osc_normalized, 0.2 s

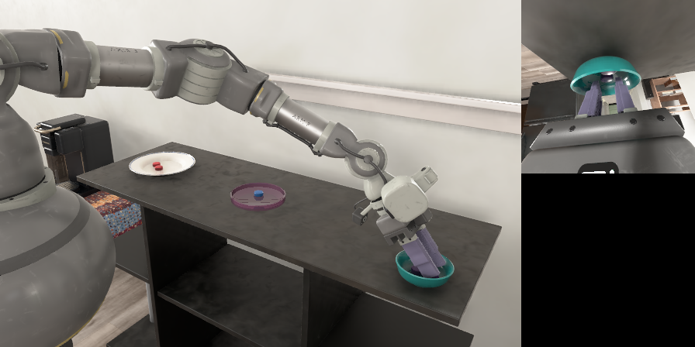R 304 -638 672, -22 -60 -77, 94 -34 0, 27. Camera -436 -524 1137, 89 24 -38, 26 -97 -1

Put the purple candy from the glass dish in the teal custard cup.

[0.013, 0.035, 0.138, 0.000, 0.000, 0.000, 0.42]
